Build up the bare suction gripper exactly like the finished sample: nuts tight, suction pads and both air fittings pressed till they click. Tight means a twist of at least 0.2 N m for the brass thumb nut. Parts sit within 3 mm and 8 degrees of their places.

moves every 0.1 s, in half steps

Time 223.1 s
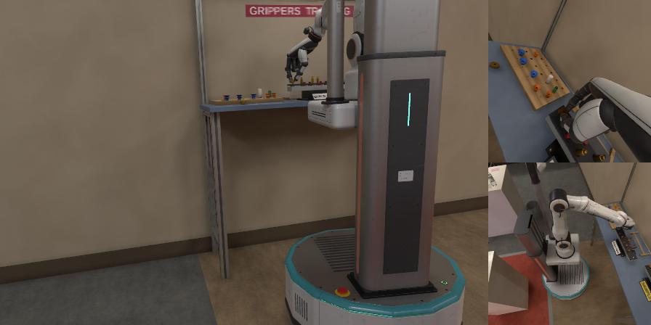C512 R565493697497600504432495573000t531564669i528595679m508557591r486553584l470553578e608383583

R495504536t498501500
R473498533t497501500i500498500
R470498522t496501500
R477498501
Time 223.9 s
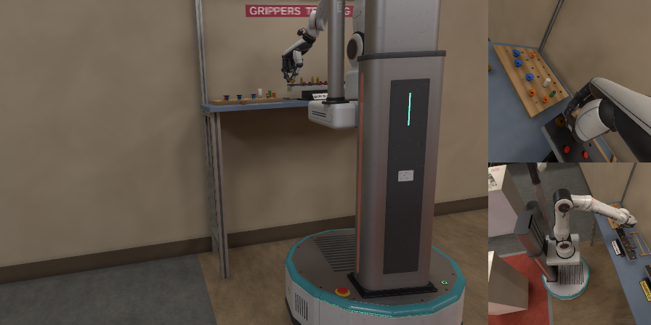C512 R558493700498600504433495574000t519569667i528585677m508557591r486553584l470553578e607384587

R465500481t507497501
R485500469t506495502
R513500462t505497501
R530502464
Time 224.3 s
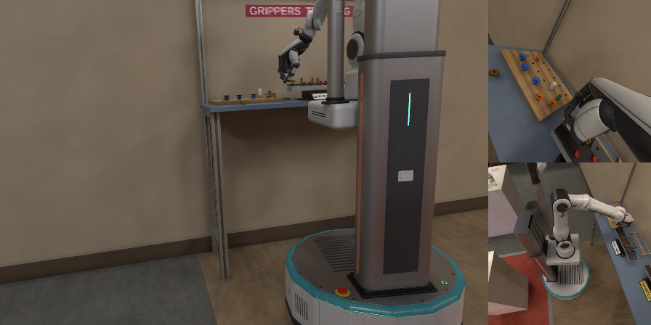C512 R554494695498600504432496574000t529567667i528585677m508557591r486553584l470553578e607383583

R534502475t504497501
R527500496
R522500514t497500500i499498499
R527500526t495501500
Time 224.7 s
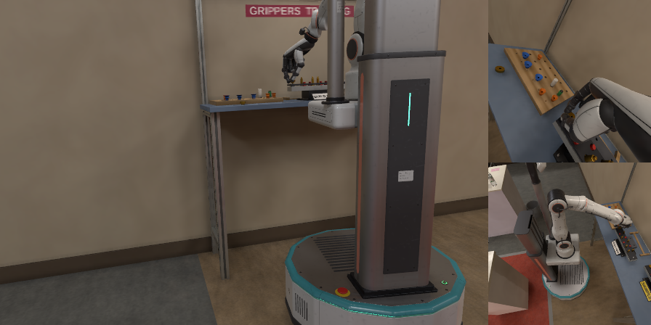C512 R558494693497600504432495573000t532564668i528591678m508557591r486553584l470553578e608383580

R535500528
R547500523t496501500
R552502521t494500500
R531506530
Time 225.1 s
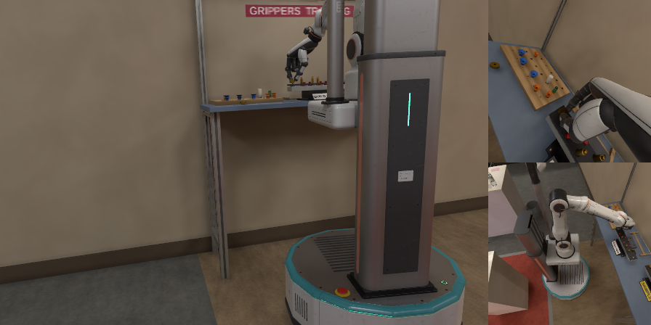C512 R565493697497600504432495573000t532564668i527593678m508557591r486553584l470553578e608383583

R493504535t497501500
R472498535t496501500
R471498521t496501500i500499500
R477498501
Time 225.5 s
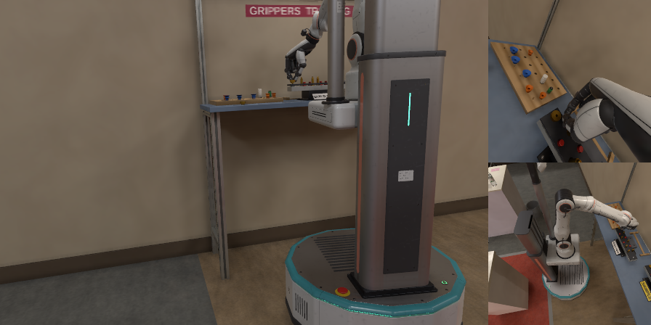C512 R562494703498600503432496574000t527565668i527584676m508557591r486553584l470553578e607384590

R484498483
R482496474
R474498472t505499501
R467500478t506498501
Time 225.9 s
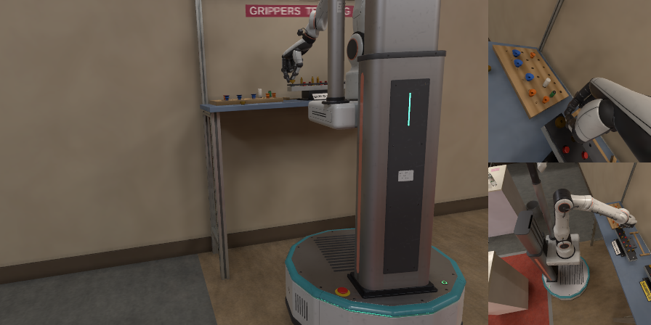C512 R557493700498600504433496574000t519569667i527584676m508557591r486553584l470553578e607384587

R466500482t507497501
R487502473t506495502
R510500464t505497501
R517500473
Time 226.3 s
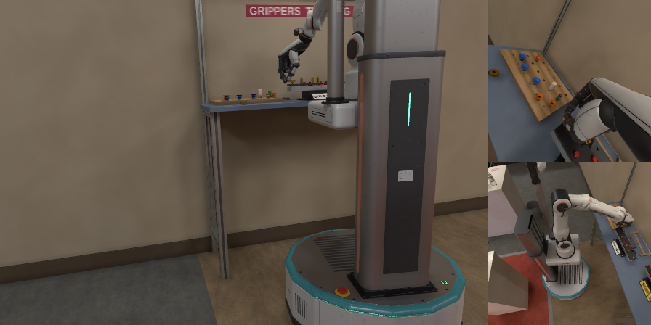C512 R554494695498600504432496574000t529567667i527584676m508557591r486553584l470553578e607383583

R510500490t504498501
Rt499500500
Rt496501500
R504498497t495501500
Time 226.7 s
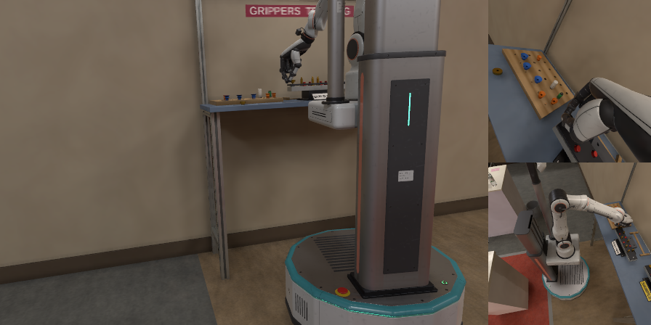C512 R555494694497600503433496574000t530565668i527584676m508557591r486553584l470553578e608383582

R515498490
R526500485t503499500
R527500496t504499500
R524500515
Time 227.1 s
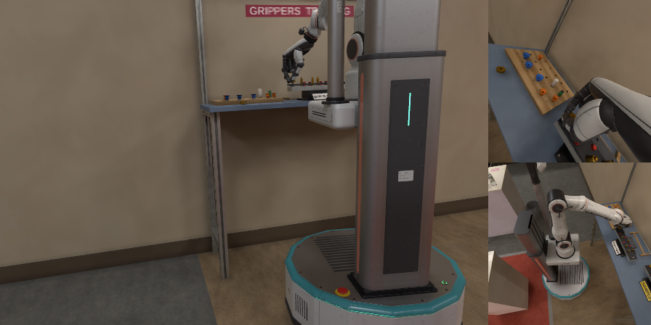C512 R558494692497600503432495574000t531565668i527589678m508557591r486553584l470553578e608383580

R527500526t498500500
R536502526
R546502520t494500500
R551502518
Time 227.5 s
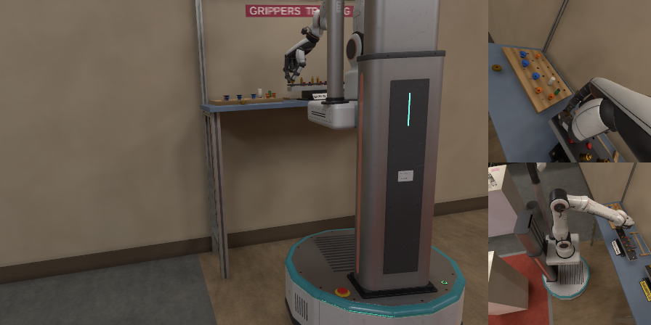C512 R562493695496600503432495573000t540565667i527598680m508557591r486553584l470553578e608383582

R531508528t489500501
R494508533t495500501
R471498532t496500500
R468496522t497501500
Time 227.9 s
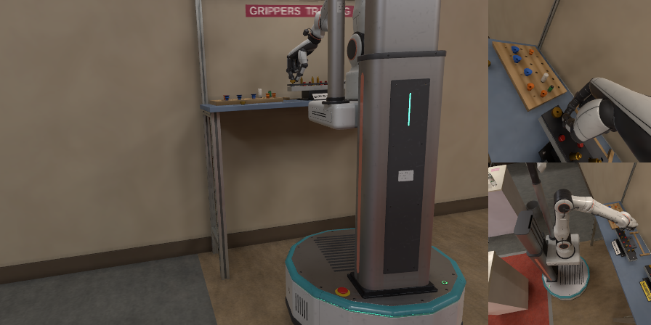C512 R563494702497600503432496574000t528565668i527584676m508557591r486553584l470553578e607384589

R477496501
R483498484
R485498474
R476498473t505499500
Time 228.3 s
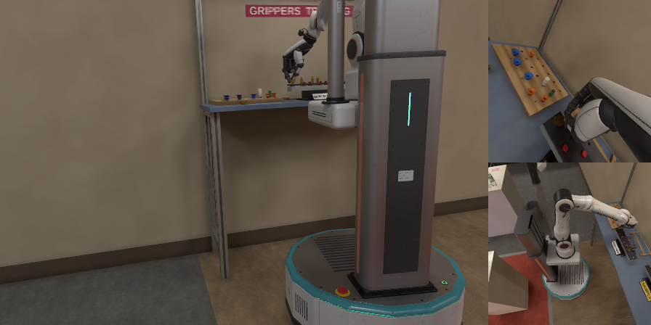C512 R559494701498600504433496574000t522568667i527584676m508557591r486553584l470553578e607384588

R467500478t506498501
R465500481t507497501
R486502470t506495502
R513500464t505497501
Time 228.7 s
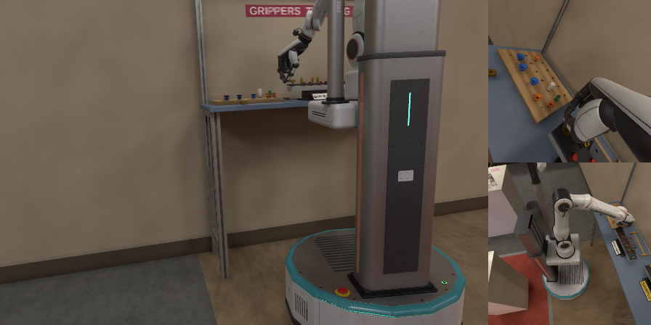C512 R553494697498600503433496574000t527567667i527585677m508557591r486553584l470553578e607384585

R530500464
R534500475t504498501
R527500496t504499501
R522500514t498500500
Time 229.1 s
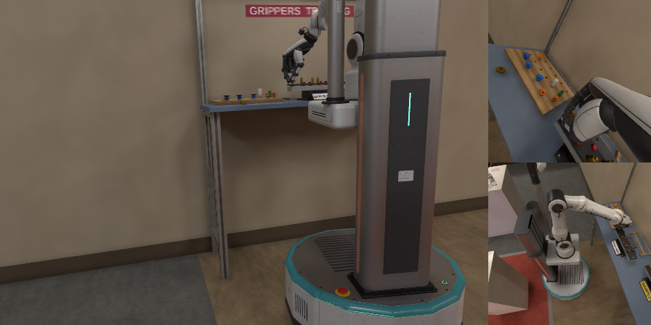C512 R558494691497600504432495574000t533565668i528588678m508557591r486553584l470553578e608383580

R529500527t494501500
R536502526
R547502523t495500500
R552504521t493500501
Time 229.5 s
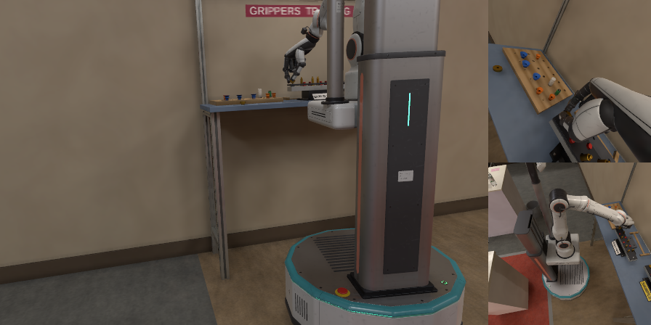C512 R561493695496600503432495573000t538565667i528599680m508557591r486553584l470553578e608383582

R532508529
R494508533t497500500
R472498535t497500499i500498499
R469496524t497500499
